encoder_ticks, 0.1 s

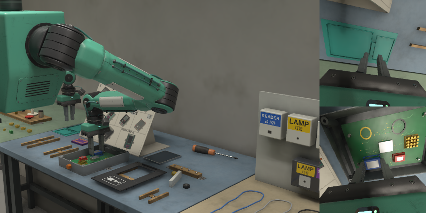R joints 62 13 -101 102 -121 81 5, 407 47 36, 1 0 -100, -100 1 -1, 39. L joints 63 63 -87 90 77 -69 -62, 561 456 68, 0 1 -100, -100 0 0, 23. Torso joints 784. Base. Camera -654 -1344 638, 70 68 -23, 70 -72 0
2752,2191,904,3212,668,2970,2109,39,2766,2770,1057,3070,2924,1259,1347,23,784,0,0,2048

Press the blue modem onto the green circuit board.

2748,2194,900,3209,663,2964,2107,29,2766,2770,1057,3070,2924,1259,1347,23,784,0,0,2048
